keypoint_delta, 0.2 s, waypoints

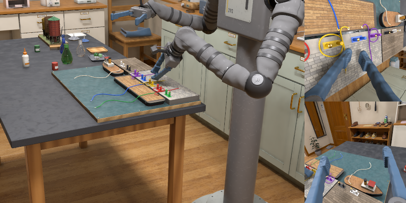R -124 381 2051, -52 7 -85, -86 -6 51, 124. L 23 559 1764, -45 74 49, -9 -59 80, 17. Camera 1430, 1 36 93, 100 -2 0

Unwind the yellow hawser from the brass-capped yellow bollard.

L500507501499500500499500500
